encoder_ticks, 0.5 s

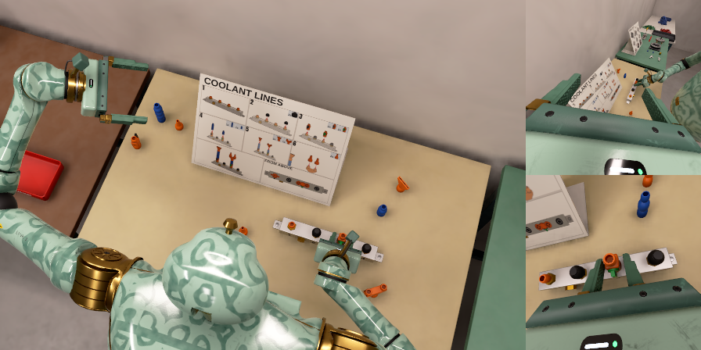R joints 9 39 -53 118 10 -79 -91, 396 -182 57, 69 0 -72, 0 -100 0, 34. L joints 36 73 -3 104 -74 86 -75, 432 317 513, 36 -86 -35, -93 -34 -13, 110. Torso joints 434. Base. Camera -109 -152 1663, 36 13 -93, 32 -95 -1
2155,2487,1444,3386,2165,1149,1008,34,2456,2877,2019,3231,1208,3021,1190,110,434,0,0,2048

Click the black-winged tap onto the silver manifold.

2113,2542,1483,3530,2225,1049,1025,34,2458,2876,2017,3231,1207,3021,1190,110,434,0,0,2048
